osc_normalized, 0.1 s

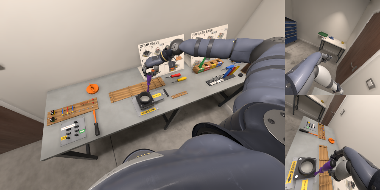R 524 -244 1124, 1 9 -100, 51 86 8, 19, tips 11 30 123, 25 65 125, 7 63 125, -11 43 56, -22 42 51. L 394 403 1465, 74 40 -54, 48 -88 0, 96, tips 15 12 123, 21 -106 124, 4 -106 125, -13 -107 122, -28 -104 102. Base. Head -22 57. Camera 110 -27 1617, 50 -20 -84, -38 -92 0

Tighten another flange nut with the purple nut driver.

[-0.004, 0.000, 0.000, 0.002, 0.003, -0.156, 0.91, 0.008, 0.001, 0.000, 0.000, 0.000, 0.000, 0.000, 0.000, 0.000, 0.000, 0.000, 0.000, 0.000, 0.000, 0.000, 0.000, 0.000, 0.000, 0.000, 0.000, 0.000, -1.00, 0.000, 0.000, 0.000, 0.000, 0.000, 0.000, 0.000, 0.000, 0.000, 0.000, 0.000, 0.000, 0.000, 0.000, 0.000, 0.000, 0.000, 0.000, 0.000, 0.000]
